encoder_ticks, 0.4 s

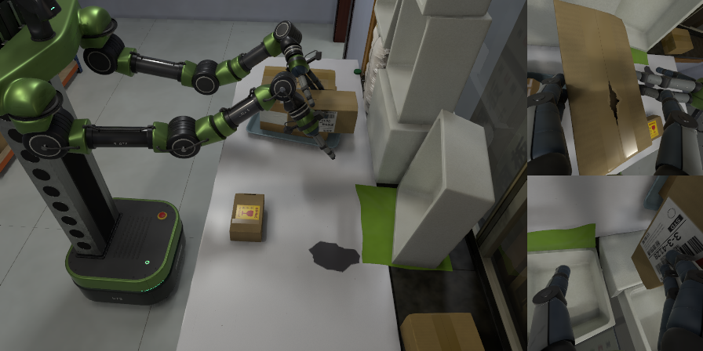R joints -12 75 49 -27 -90 -80, 888 -64 1009, 56 35 -75, -22 94 27, 126, tips 0 -75 146, 12 75 143, -12 73 148. L joints 1 71 56 66 -89 91, 852 68 1058, 54 -44 -72, -24 -90 37, 126, tips 0 75 145, 12 -74 147, -12 -74 146. Torso joints 363. Camera 777 -1039 1845, -6 68 -73, 100 8 -1
1908,2897,2605,1746,1019,1137,126,0,-75,146,12,75,143,-12,73,148,2056,2855,2691,2803,1031,3082,126,0,75,145,12,-74,147,-12,-74,146,363

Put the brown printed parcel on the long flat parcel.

1807,2993,2521,1697,967,1208,126,0,-75,146,12,89,137,-12,96,134,2145,2907,2703,2888,932,3116,115,0,75,145,12,-45,153,-12,-42,153,363
